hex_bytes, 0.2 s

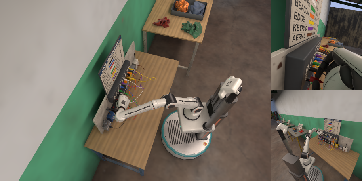R -247 1571 808, -32 84 45, 40 -31 86, 0, tips 25 52 155, 26 79 157, 9 64 89, -15 61 79, -31 59 72. Base. Camera 1819, -5 87 50, 100 5 0

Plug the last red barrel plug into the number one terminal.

8407F881A800800800FF37FA7E780C7FB819819800800800800800800800800800800800800
